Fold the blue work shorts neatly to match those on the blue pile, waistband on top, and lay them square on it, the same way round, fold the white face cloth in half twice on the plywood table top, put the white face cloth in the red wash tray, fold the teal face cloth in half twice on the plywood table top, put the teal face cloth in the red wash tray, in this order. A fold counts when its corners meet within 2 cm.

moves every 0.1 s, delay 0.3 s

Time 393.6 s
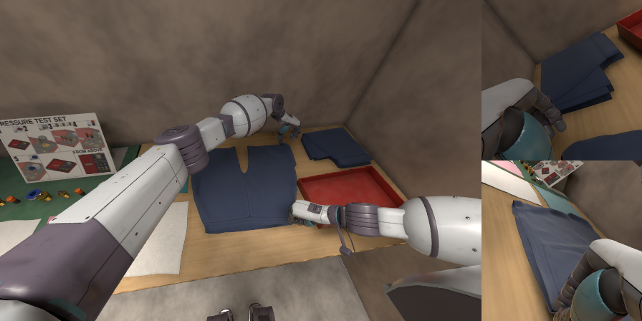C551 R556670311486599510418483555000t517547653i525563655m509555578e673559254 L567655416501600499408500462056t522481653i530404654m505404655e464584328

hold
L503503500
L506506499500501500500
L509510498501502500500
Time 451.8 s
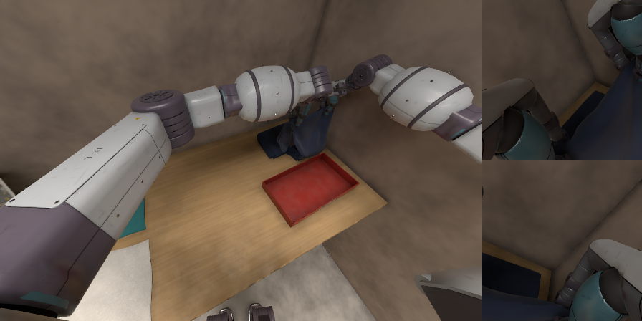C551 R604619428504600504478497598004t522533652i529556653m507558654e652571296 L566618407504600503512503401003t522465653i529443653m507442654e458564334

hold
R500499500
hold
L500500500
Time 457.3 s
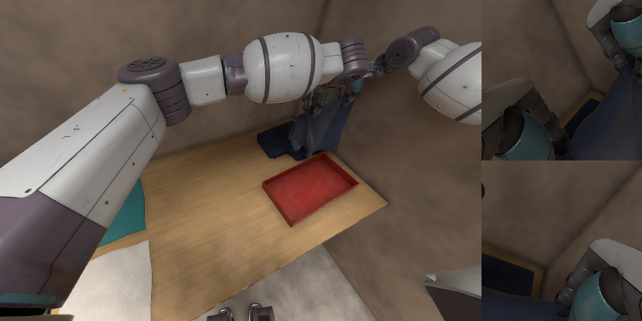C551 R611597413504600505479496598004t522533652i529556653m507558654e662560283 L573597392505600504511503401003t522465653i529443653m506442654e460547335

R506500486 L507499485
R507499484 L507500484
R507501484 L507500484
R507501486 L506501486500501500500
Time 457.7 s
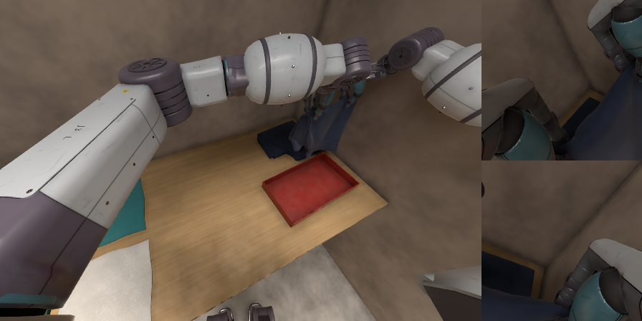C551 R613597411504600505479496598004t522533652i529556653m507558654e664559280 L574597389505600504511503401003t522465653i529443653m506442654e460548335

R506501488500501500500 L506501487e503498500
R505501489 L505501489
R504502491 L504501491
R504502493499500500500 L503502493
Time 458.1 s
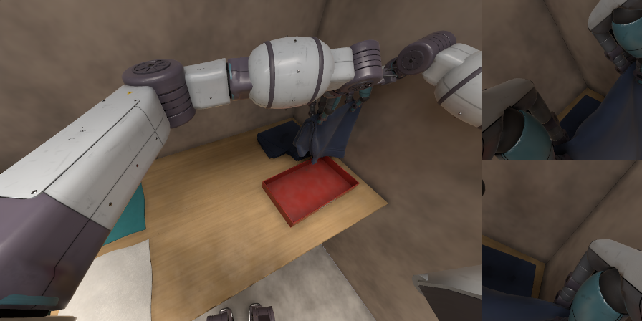C551 R615597404504600505479496598004t522533652i529556653m507558654e667557273 L577597383505600504511504401003t522465653i529443653m506442654e462549335

R502503495 L502503495500501500500
R501507497 L502506497
R500511499 L501510499
R500513500 L500513500
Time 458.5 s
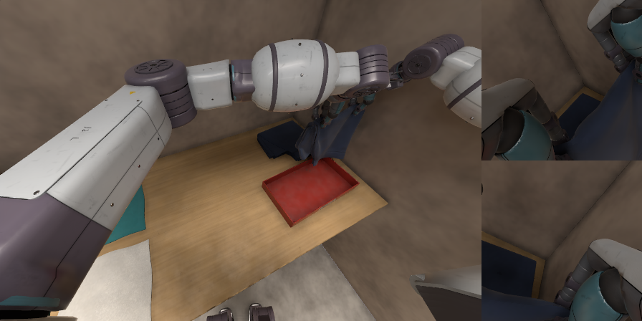C551 R618598400505600505480496598004t521533652i529556653m507558654e669555269 L579598379505600504510504401003t522465653i529443653m507442654e463548335

R500513500 L499513500
R499512503 L498512503
R497510506 L497510506
R495509509 L496509509e497502500
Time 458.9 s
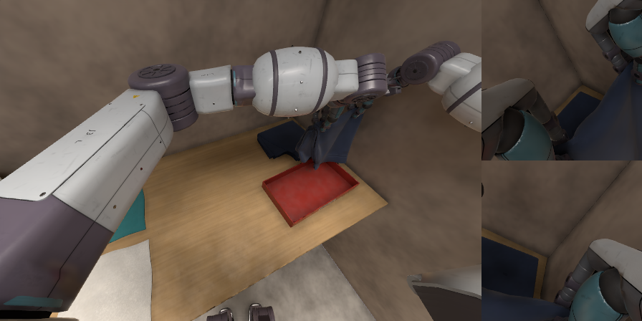C551 R618602399505600504479497598004t522533652i529556653m507558654e669555268 L579602378505600504509504401003t523465653i529443653m507442654e463551335

R495508511 L495509511e496501500
R495507512 L495507512
R495507512 L494507512
R495507511 L495507511
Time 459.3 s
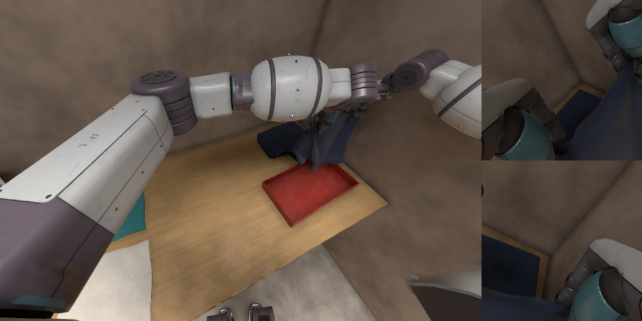C551 R617607402504600504479497598004t521533652i529556653m507558654e668557270 L578607380505600504509504401003t523465653i529443653m506442654e462553335

R495506510 L495507510
R495506510e495503510 L495506510501499499500
R495505511 L495505511
R494505512501499499500 L495505511500499500500
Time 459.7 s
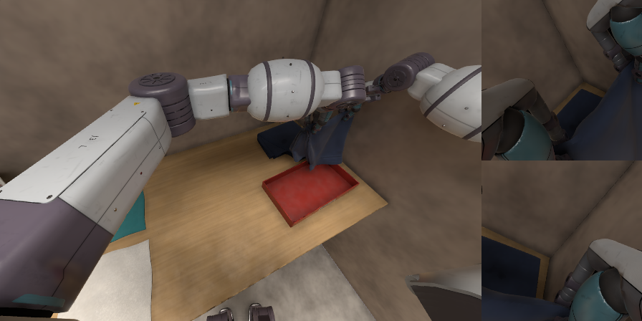C551 R615610407504600504480497598004t521533652i529556653m507558654e666561275 L576610385505600504509504400003t523465653i529443653m506442654e461555335

R495505511 L494505511
R496504510 L495505511
R495503509 L495504509
R496502508500500500500 L496503507e498498501
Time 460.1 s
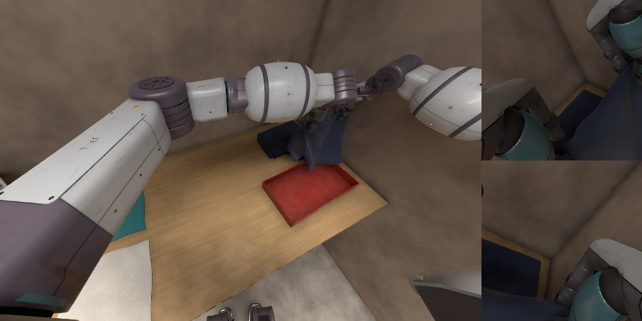C551 R613613411505600505479497598004t522533652i529556653m507558654e663563280 L574613390505600505511504401003t522465653i529443653m507442654e460556335

R497501506 L497501505
L499500503
hold
L500499499
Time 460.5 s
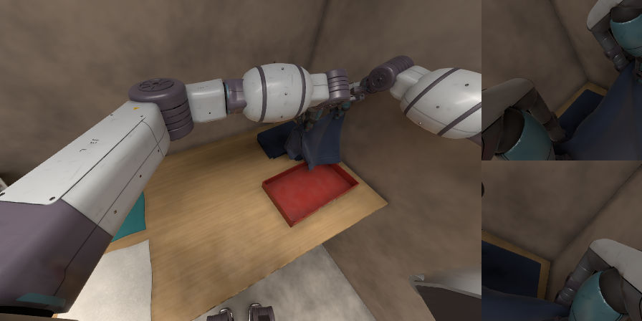C551 R611615415505600504479497598004t522533652i529556653m507558654e661565283 L572615394505600504511504401003t522465653i529443653m506442654e459557334

hold
hold
hold
hold
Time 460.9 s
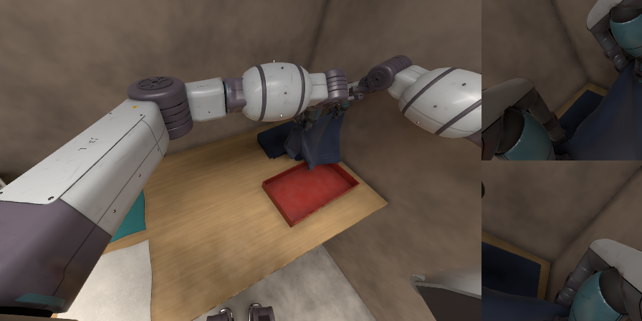C551 R610615416505600505479497598004t522533652i529556653m507558654e660565284 L572615395505600505511504401003t522465653i529443653m507442654e459556335

hold
R499500500
hold
hold
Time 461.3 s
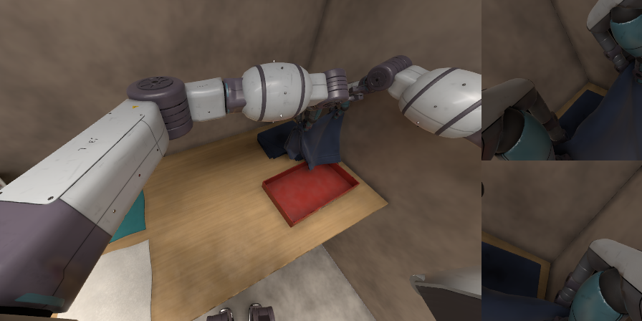C551 R610615416505600505479496598004t522533652i529556653m507558654e661565284 L572615395505600505511504401003t522465653i529443653m506442654e459556334

hold
hold
hold
hold
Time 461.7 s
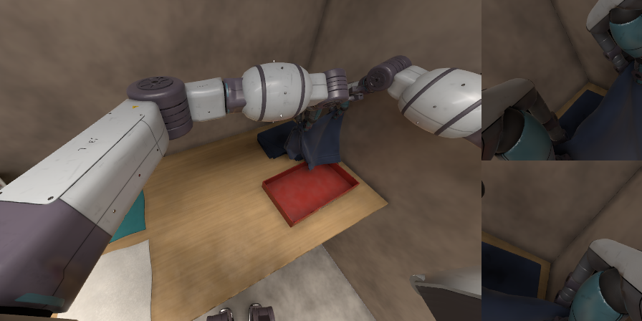C551 R610615416505600505479496598004t522533652i529556653m507558654e660565284 L572615395505600505511504401003t522465653i529443653m506442654e459556335

hold
hold
hold
hold
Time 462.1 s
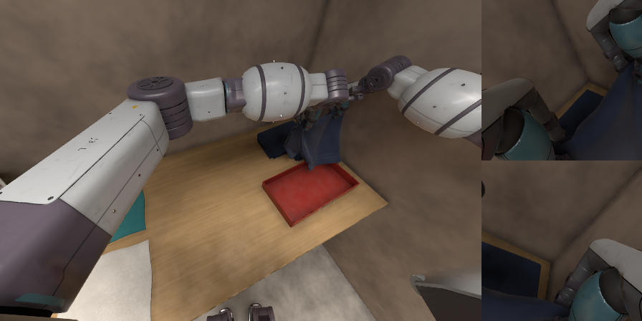C551 R610615416505600505479496598004t522533652i529556653m507558654e660565284 L572615395505600505511504401003t522465653i529443653m506442654e459556335

hold
hold
hold
hold
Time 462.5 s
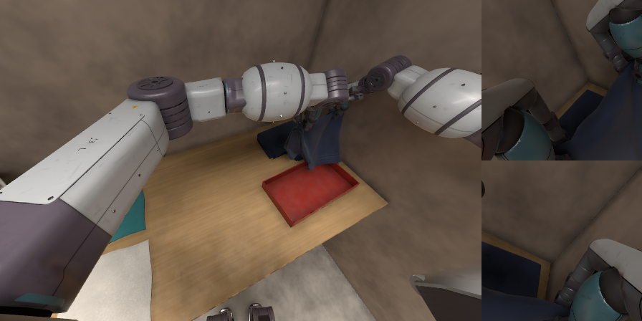C551 R610615416505600505479496598004t522533652i529556653m507558654e660565284 L572615395505600505511504401003t522465653i529443653m506442654e459556335

R499501502 L499501502
R498502504 L498503504
R497505506 L496505506
R496506508 L495506508500499500500
R495507510500500501500 L495507510
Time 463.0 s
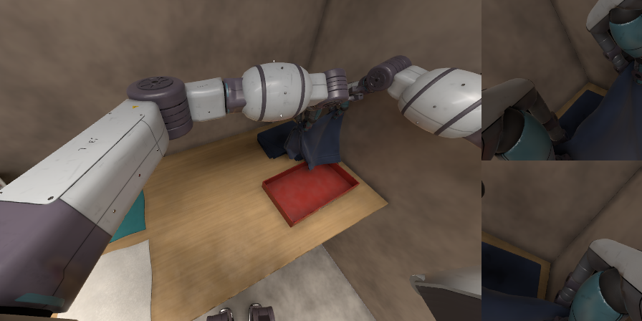C551 R610615416505600505479496598004t522533652i529556653m507558654e660566285 L572615395505600505511504401003t522465653i529443653m506442654e459557335

R494507511 L495508511
R495508511 L494508511
R494508511 L493508511
R494507511500499500500 L493507511
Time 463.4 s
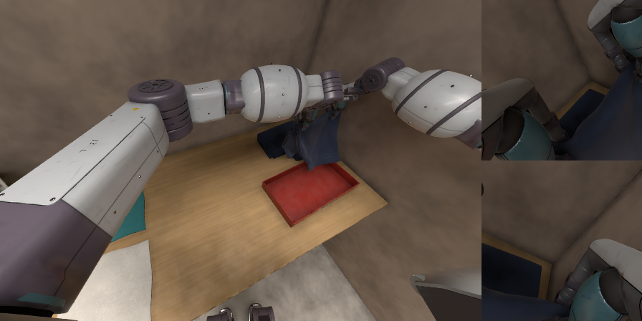C551 R608617420504600505478496598004t522533652i529556653m507558654e658568287 L570617398505600504512504401003t522465653i529443653m506442654e459558334

R493506511 L494507511
R493506512 L494507511500499500500e499500500
R494506512 L493507512
R493506512501499500500e492502511 L494506512
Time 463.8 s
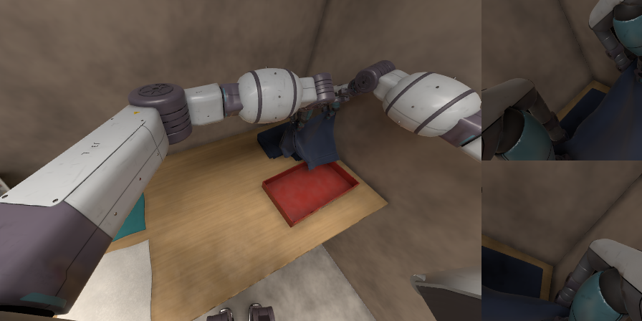C551 R606621424504600504478497597004t522533652i529556653m507558654e655570292 L567621403505600504512504401003t522465653i529443653m506442654e458560334

R494506512 L493506512
R494506512 L493506511500499499500
R493506512 L493506511
R493506512 L493507512
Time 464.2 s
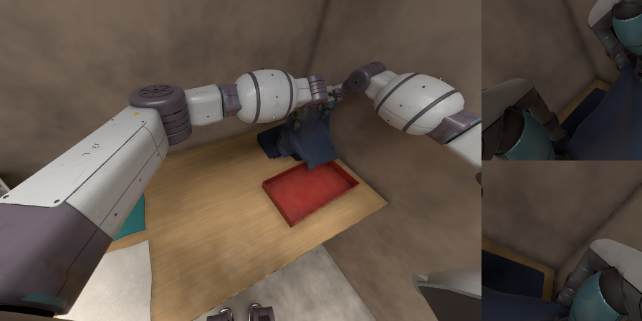C551 R603624429504600504477497597004t522533652i529556653m507558654e651572296 L564624408505600504513504401003t522465653i529443653m506442654e458561334

R493506512 L494507512501500500500
R494507511501500500500 L494507511
R494507511 L494506511501500500500
R494507511501500500500 L493507511
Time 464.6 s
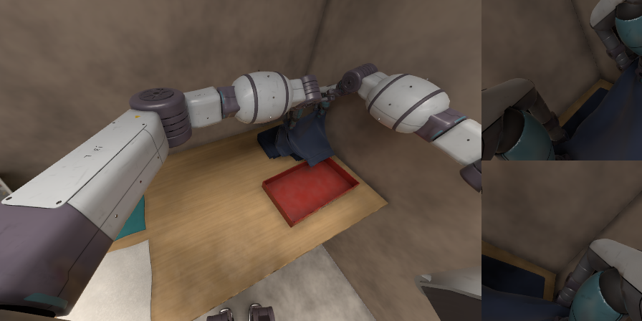C551 R600627435503600505477496597004t522533652i529556653m507558654e647574301 L562627413505600504514503401003t522465653i529443653m507442654e457563334

R493506511 L493507511501500500500e501500499
R493507511501499500500 L494508511501500501500e502500499
R494507511 L494507511501499501500e503501500
R494510510501499501500 L494510509501499501500e502505500
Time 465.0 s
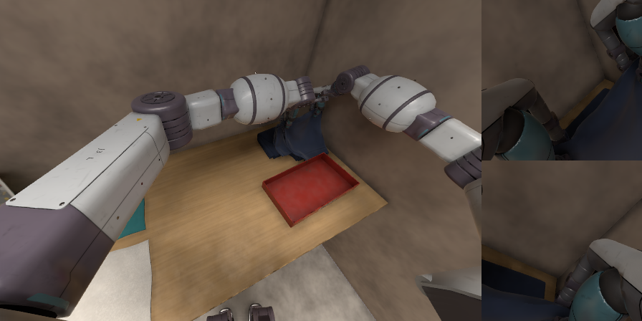C551 R598630439503600506477495597004t522533652i529556653m507558654e643576305 L559630418505600505514504401003t522465653i529443653m506442654e457564333

R494507511 L494508511e502503499
R495505511 L494506510
R494507508501499500500 L494507508501499500500
R496506506 L495506506
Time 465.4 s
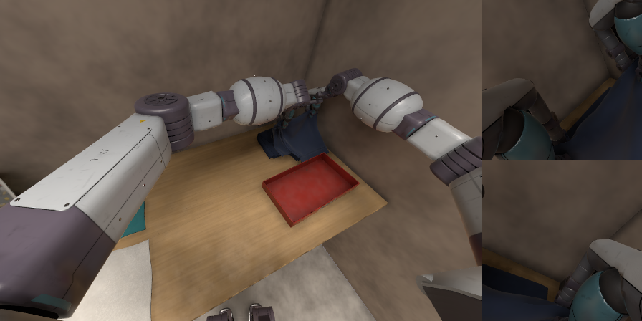C551 R595634444502600506475494597004t522533652i529556653m507558654e638579308 L556633423504600506515505401003t522465653i529443653m506442654e459565333

R497503505501500501500 L497503505501500501500
hold
R500501500
L500500500
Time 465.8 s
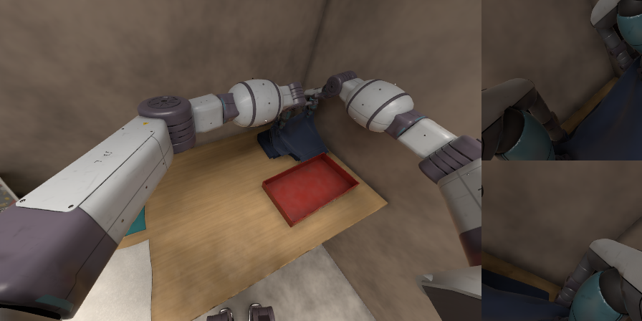C551 R593636448502600507474493596004t522533652i529556653m507558654e635580311 L554637427503600507516506401003t522465653i529443653m506442654e460567333

hold
hold
hold
R499501502 L499501502
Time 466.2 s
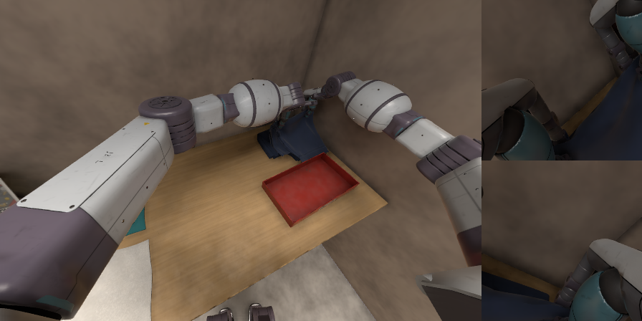C551 R593637449501600508475493596004t522533652i529556653m507558654e634581312 L554637427502600508515507401003t522465653i529443653m506442654e460567333

R498503504 L497503504
R496506506 L496506506501500500500
R495508508501500500500 L495508508e501511498
R494509510 L494510509501500500500e501517496
R493510510502500500500 L493511509502500500500
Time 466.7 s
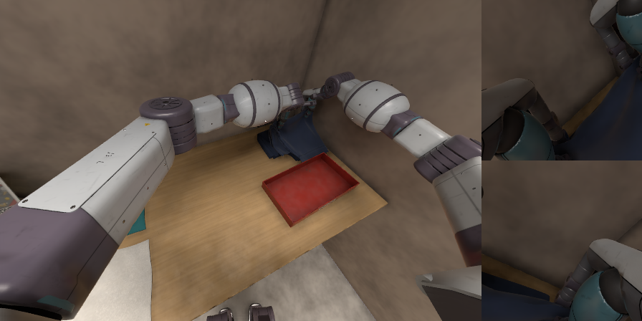C551 R592638450501600508475493596004t522533652i529556653m507558654e633581312 L553638429502600508515507401003t522465653i529443653m506442654e460567333

R494510510 L493510510
R494511509502500500500t503529491 L494512509502500500500
R494512510 L495512509502500501500
R495512510502500501500 L495512509502499501500
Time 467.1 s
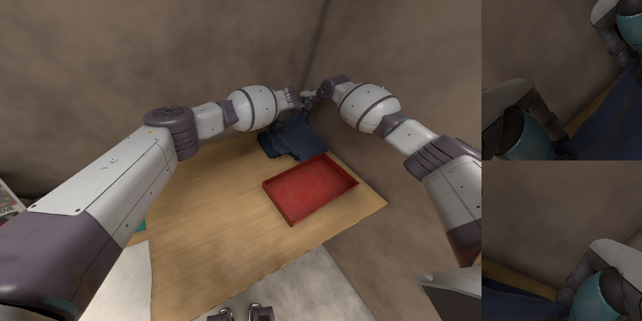C551 R590642454501600510475491596004t522533652i529556653m507558654e629583315 L551642432502600510515509402003t522465653i529443653m506442654e461572331

R495512509 L495512509502499501500
R496513508502499501500 L495514508502499501500
R494512508 L495513508502499501500
R495513508502499501500 L495513508502499501500
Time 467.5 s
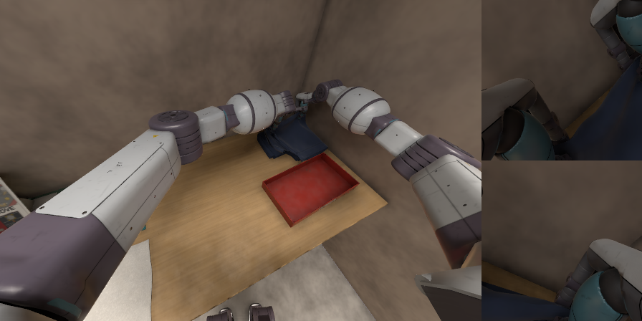C551 R587647458500599512475489596004t522533652i529556653m507558654e624585318 L548647437501599512516511402003t522465653i529443653m506442654e463575331

R496513508502500501500 L495514507502500501500
R496514507502500501500 L496515506502500501500
R496513506502500501500e493503503 L496514505502500501500
R497512505503500500500 L497512504502500500500
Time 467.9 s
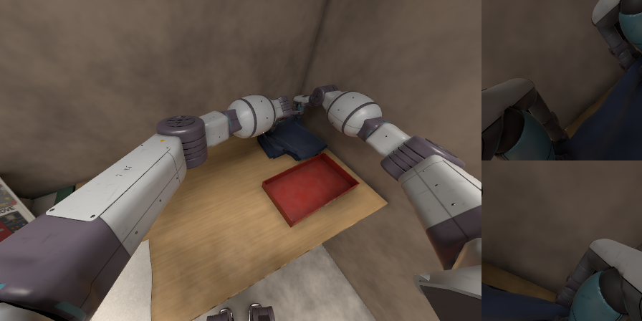C551 R585653461498599514473486595004t522533652i529556653m507558654e620588320 L546653440500599514517514402003t522465653i529443653m506442654e466578330

R498509503 L497509503502500500500
R498507502501500500500 L498507502502500500500
hold
hold
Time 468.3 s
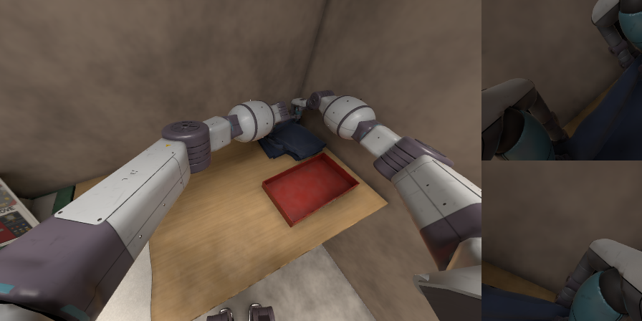C551 R584658464498599517473483595004t522533652i529556653m507558654e616590321 L545658442499599516517516403003t522465653i529443653m506442654e469581328

hold
R500501500
hold
R499500501501500501500 L499501502
R499500502 L499501503501500501500
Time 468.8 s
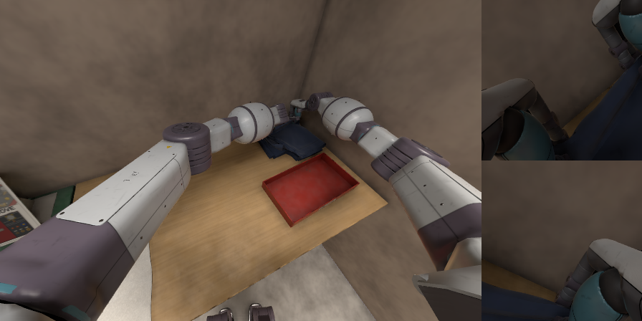C551 R583660464497599517473483595004t522533652i529556653m507558654e615591322 L545659443499598517517517403003t522465653i529442653m506442654e469582328

R499501503501500500500 L499501502502500501500
R498500503502500500500 L499501502
R498500503 L497501503
R498500502501500501500 L498501503502500501500
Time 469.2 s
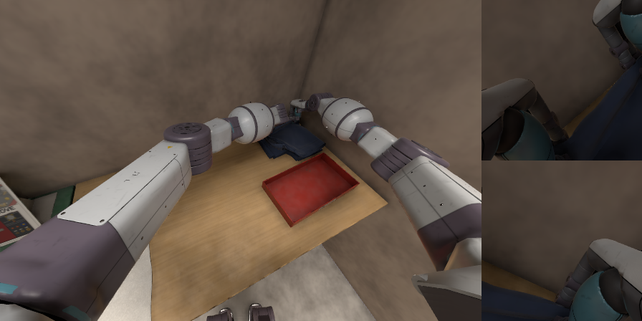C551 R583660465497598518473482595004t522533652i529556653m507558654e615591322 L544659443499598518517518403003t522465653i529442653m506442654e469582328

R498500503502500501500 L498502503e500505498
Le500507497
R499501501
L499500502501500500500
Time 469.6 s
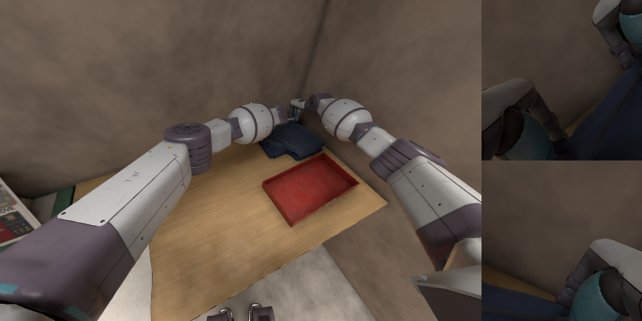C551 R582660466496598520473480594004t522533652i529556653m507558654e614591322 L544660444498598520517520404003t522465653i529442653m506442654e470582328

hold
hold
R500500501
hold
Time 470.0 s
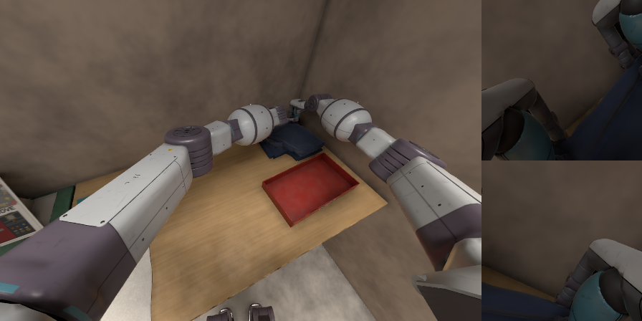C551 R582660466496598521473479594004t522533652i529556653m507558654e614592322 L543660445498598521517521404003t522465653i529442653m506442654e470584327

Rt503528492 Lt502471491
Rt502522494i500492496m499499497 Lt501477493i500508496m500501497
Rt500506499i501513502m498516501 Lt500494498i501488501m499483501
Rt500493501i501529502m498532503 Lt499508500i500471501m499471501
Rt500488501i501528501m499525501 Lt499513501i500474501m500475501
Rt500487501i501519499m500516499 Lt498516501i499478499m500484500
Rt500494500i500510499m500506498 Lt499511501i500490500m500493500
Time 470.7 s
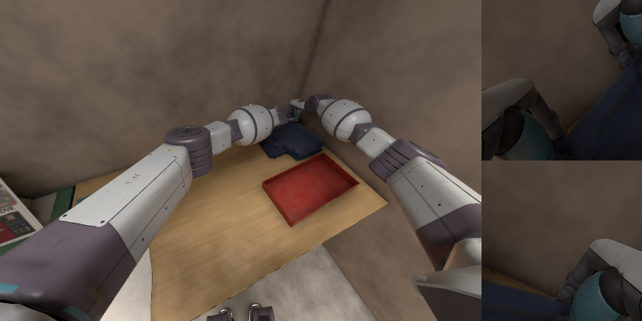C551 R582660466496598521473479594006t522536652i529561654m506564654e614592322 L543660445498598521517521404005t523463652i530438654m506436654e469584327

Rt500499500i500505500 Lt499508501i500496500
Rm500501500
Lt500503500i500501500
Lt500501500
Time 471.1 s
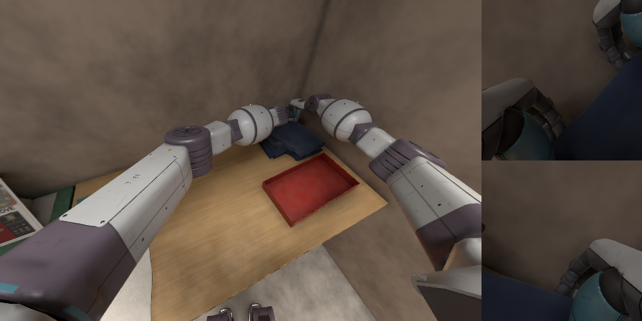C551 R582660466496598521474479594045t521524653i530589654m506590654e614592322 L543660445498598521517521404046t521476653i529409654m506410654e470584327

hold
Lt501500500
Lt501499500
hold
Lt501498500
hold
Lt500498500
R500496501 L500496500t500498500
R500489501 L499489501500501500500
R499483501499500500500 L499483502500502500500
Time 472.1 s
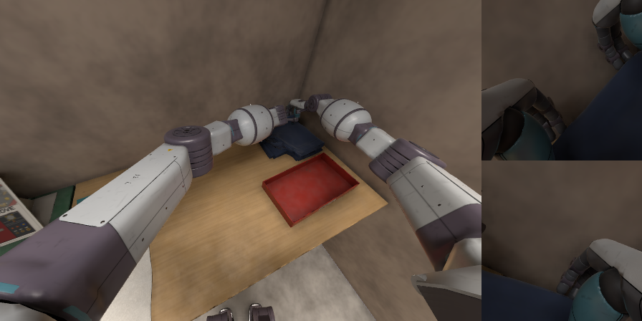C551 R582660466496598521474479594047t522524653i530592655m505591654e614592322 L543660445498598521517521404048t521477653i530409655m506409655e470584327

R499480501 L498480502500503500500
R500481500 L498480499499506500500
R501484498499500500500 L498482497498509500500
R501487496498500500500 L498484494498510500500
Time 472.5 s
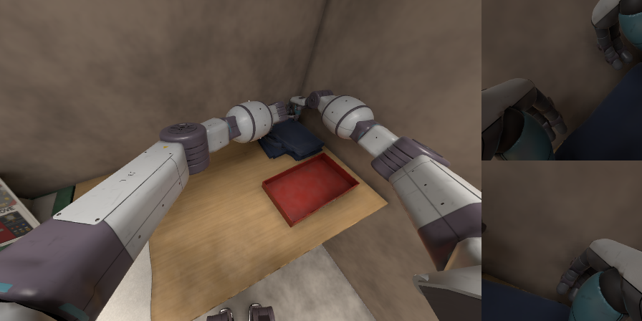C551 R582655466496598520473479594047t522525653i530592655m505591654e615590322 L543655445498598521515521403046t521475653i530409655m506409655e467582328

R502489495497500500500 L498485491498511500500e473491504
R503490494 L497487489498511500500e472491503
R503491493498500500500 L497488487498511500500e472492502
R504493491498500500500 L498491485498511500500e473494501
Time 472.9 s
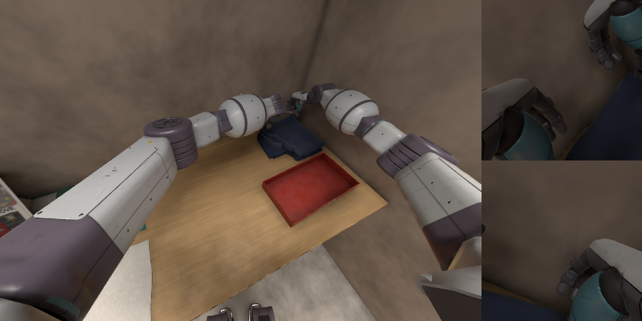C551 R582648465496598518474481595047t522525653i530592655m505591654e617588322 L542647443500598519502519402046t521475653i530409655m506409655e459579330

R503493491498500500500 L498491485498511500500
R503494492498500500500 L498494485497511500500
R503495492498500500500 L498496485497511500500
R503497493498500500500 L498498487498511500500
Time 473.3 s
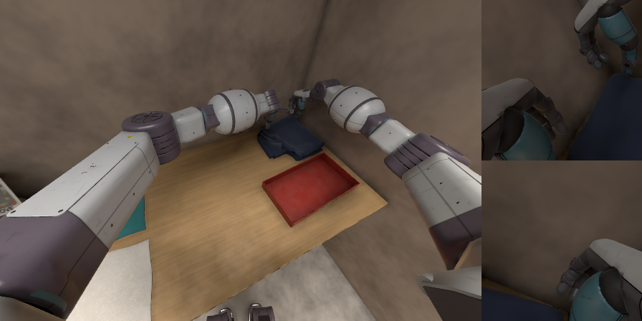C551 R584644462496599516474484595047t522525653i530592655m505591654e621586320 L541643437502599517486517402046t521475653i530409655m506409655e447576331

R502498493 L498499488498511500500
R503498493498500500500 L499499488498511500500
R503498493 L499500489498511501500
R502497493 L500500489498511501500e490493500
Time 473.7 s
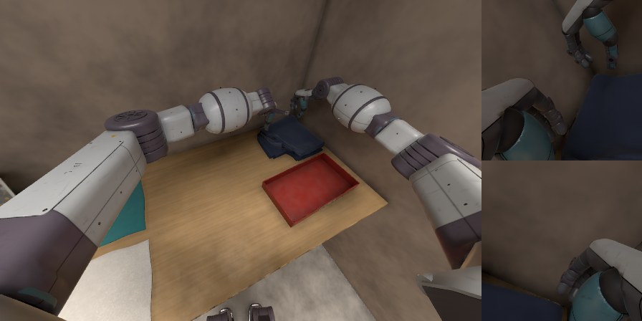C551 R585642459496599513474486595047t522525653i530592655m505591654e624585318 L541641431504599514470514406046t521475653i530409655m506409655e438575331

R503499493499500500500 L500500488498511500500
R503499493 L499499489498511500500
R502499493498500500500 L500501489498511501500
R502498493 L500500488498512501500
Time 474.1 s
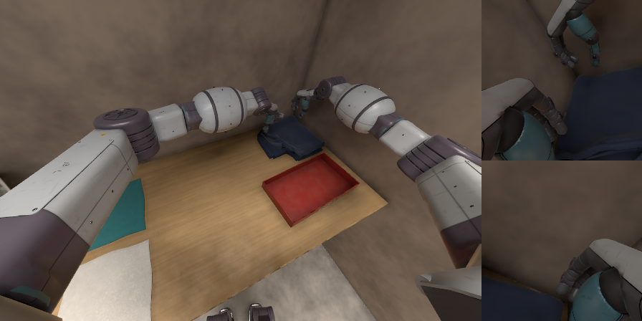C551 R586641456497599512474488596047t522525653i530592655m505591654e627584316 L541641426504599511455512411046t521475653i530409655m506409655e433573330

R502498493e507495496 L500500488499512501500
R503499492499500500500 L500501489499511501500
R503498493 L501501488498511500500
R503499492498500500500 L501501488498511500500
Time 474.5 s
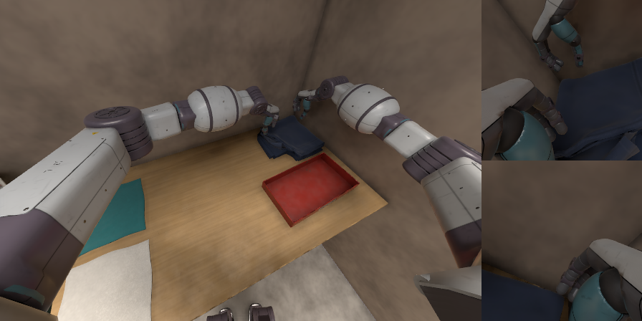C551 R587641453497599510474489596047t522525653i530592655m505591654e629584314 L540641421504600508441509420046t521475653i530409655m506409655e429572330

R502500493 L500501489498511501500
R502499493499500499500 L500501489498511501500e497497501
R502500492 L501501489498511501500
R503499493499500500500 L501501489498510501500
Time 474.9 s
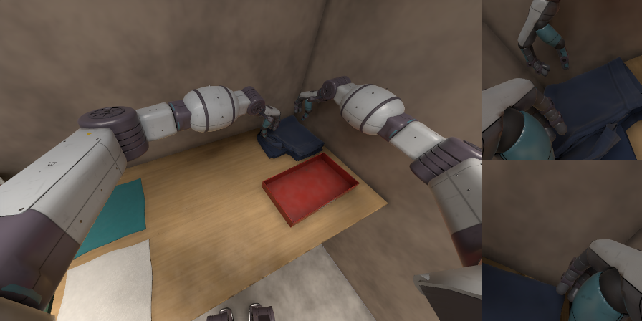C551 R588640449497600509474491596047t522525653i530592655m505591654e632583313 L541642416504600506428507431046t521475653i530409655m506409655e427571330

R503499494499500500500 L501500490499509500500
R502500495 L501501492499507500500
R500501496499500500500 L501502494499505501500
R501500498 L501501497499503501500
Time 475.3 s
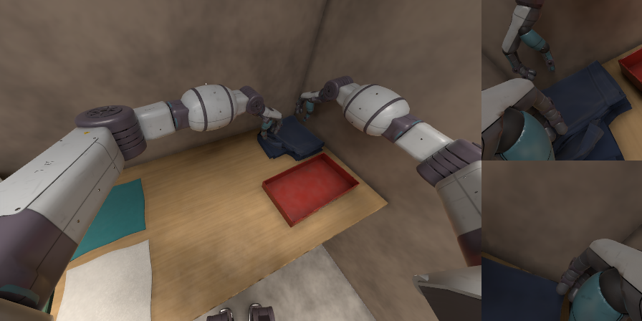C551 R589640446498600508474492596047t522525653i530592655m505591654e635582310 L541642411503600503418505442046t521475653i530409655m506409655e426571329

hold
L500500500
hold
hold
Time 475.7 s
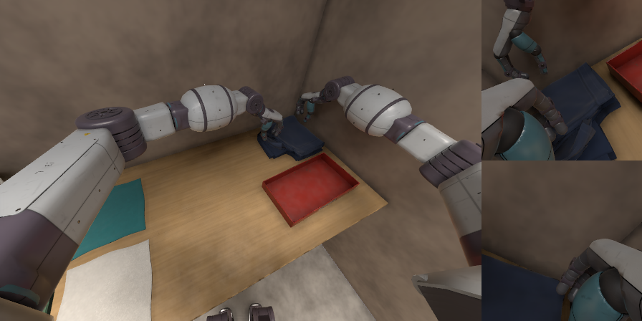C551 R590640445498600507474493596047t522525653i530592655m505591654e636582309 L541643409503600502415503448046t521475653i530409655m506409655e425572329

R499501503
R498503506
R496506511499499500500
R494509514
